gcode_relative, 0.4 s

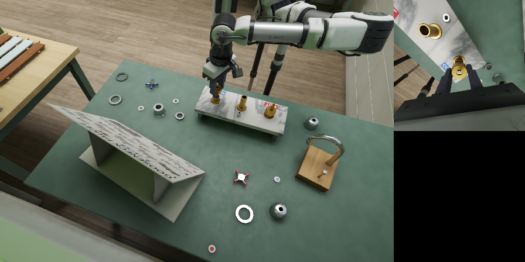R 494 -227 145, 1 -1 -100, 67 -74 1, 34. Base. Camera 1040 -330 719, -54 3 -84, 6 100 0

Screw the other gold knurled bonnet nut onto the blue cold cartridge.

G91 G1 X-0.4 Y-0.5 Z-10.1 A0.0 B0.0 C0.0 S0.0
